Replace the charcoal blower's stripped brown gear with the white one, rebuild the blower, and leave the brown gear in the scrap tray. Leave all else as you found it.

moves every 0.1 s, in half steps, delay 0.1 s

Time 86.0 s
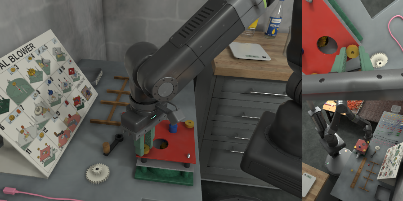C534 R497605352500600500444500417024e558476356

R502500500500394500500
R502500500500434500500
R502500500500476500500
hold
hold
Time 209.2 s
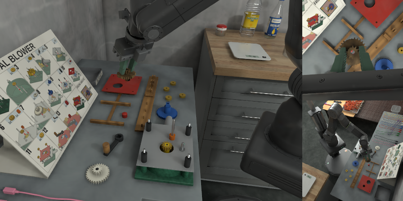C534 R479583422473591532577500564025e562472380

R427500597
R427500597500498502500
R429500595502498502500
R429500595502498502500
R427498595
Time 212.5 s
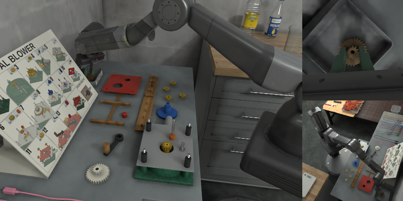C534 R431622484472591532573499568025e517533416

hold
hold
R502498500500500500515
hold
hold
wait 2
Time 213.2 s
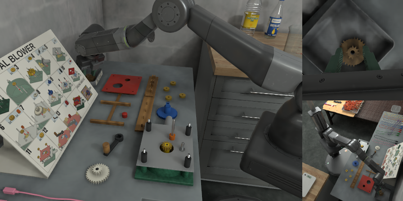C534 R431623484472591532573499568040e517534416

hold
R502486500
R502466500
R502448498
R502440498
R502426500498502500500
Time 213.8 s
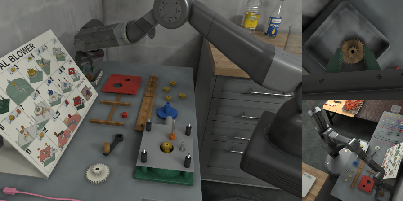C534 R431617484472590532573499568040e518530416

R502406500496504499500
R504390497494506499500
R505386495493506497500
R510394476493506497500
R517416444493506497500
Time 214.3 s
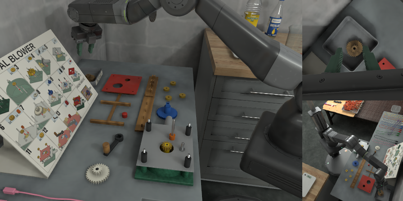C534 R431591483473592529576501565040e521522414

R526442414493506497500
R531474397493508497500
R532494389491508497500
R532500387491508495500
R534498387491508495500
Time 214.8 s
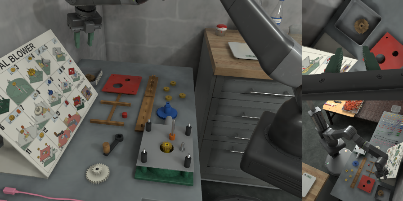C534 R437579461477594525580504560040e529503402

R534498387491508495500
R534498389491510495500
R534500389491510495500
R534500387491510495500
R534498387491508495500
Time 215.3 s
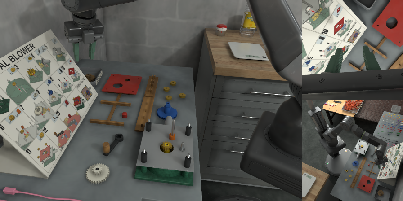C534 R445579430483597519585505553040e536491388

R534498389491508493500
R534498389491510493500
R534500387491510495500
R534498387491510495500
R534498389491508495500
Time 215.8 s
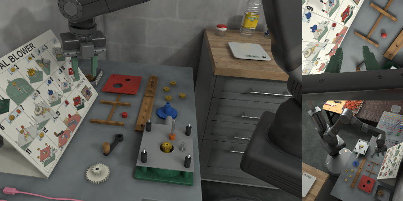C534 R453579399489598513589505545040e543485375

R534498389493508495500
R534498389493508495500
R534498389493508495500
R533510393493508495500
R532530399493508495500
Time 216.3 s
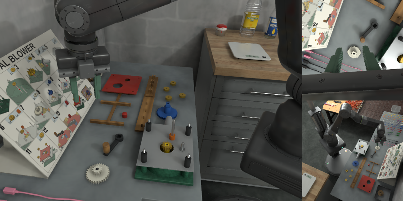C534 R461579368494600507593503537040e548481363

R524558423493508495500
R515588455493506495500
R507606483493506497500
R504608497495506497500
R504594501495506497500
